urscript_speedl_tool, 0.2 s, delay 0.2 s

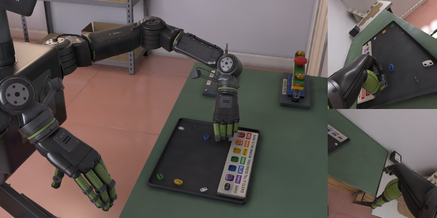R -152 577 658, 0 100 0, 94 0 -33, 96, tips 15 -12 123, 21 106 124, 4 106 125, -13 107 122, -28 104 102. L 168 783 1125, 0 100 -4, 17 4 98, 0, tips 17 -36 107, 18 -59 108, 7 -43 74, -10 -40 66, -21 -39 59. Base. Camera 789, 0 52 86, 100 0 0

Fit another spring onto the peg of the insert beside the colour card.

speedl(in_tool([0.000, 0.000, 0.000, 0.00, 0.00, 0.00]), a=5) # right
rq_move(0) # right
set_thumb([0.000, 0.000, 0.000]) # right
set_index([0.000, 0.000, 0.000]) # right
set_middle([0.000, 0.000, 0.000]) # right
set_ring([0.000, 0.000, 0.000]) # right
set_little([0.000, 0.000, 0.000]) # right
speedl(in_tool([-0.027, 0.009, -0.004, -0.05, -0.03, 0.00]), a=5) # left
rq_move(254) # left
set_thumb([0.000, 0.000, 0.000]) # left
set_index([0.000, 0.000, 0.000]) # left
set_middle([0.000, 0.000, 0.000]) # left
set_ring([0.000, 0.000, 0.000]) # left
set_little([0.000, 0.000, 0.000]) # left
set_base([0.000, 0.000, 0.00])
